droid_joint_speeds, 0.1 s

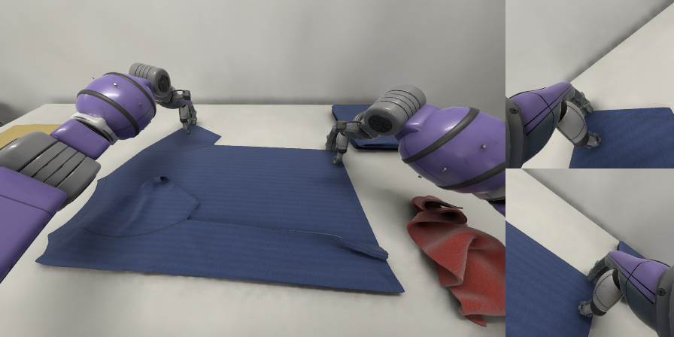R joints 92 53 -51 105 47 -78 46, 602 -250 816, 0 0 -100, 100 -6 0, 44, tips 15 17 125, 21 76 126, 4 77 125, -13 77 121. L joints 109 26 -54 48 51 -63 13, 763 234 816, 1 0 -100, -100 6 -1, 45, tips 15 -17 125, 21 -77 125, 4 -77 125, -12 -78 122. Torso joints 276. Base. Head 0 46. Camera 205 0 1159, 70 0 -72, 0 -100 0

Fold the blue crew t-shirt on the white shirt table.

[0.00, 0.00, 0.00, 0.00, 0.00, 0.00, 0.00, 0.56, -0.001, 0.021, 0.000, 0.000, -0.010, 0.000, 0.000, 0.000, 0.000, 0.000, -0.030, 0.000, -0.02, 0.02, 0.00, 0.05, -0.01, -0.01, 0.03, 0.57, 0.000, -0.016, 0.000, 0.002, 0.010, 0.000, 0.000, 0.014, -0.001, 0.000, 0.028, 0.000, 0.000, 0.000, 0.000, 0.00, 0.00, 0.00]
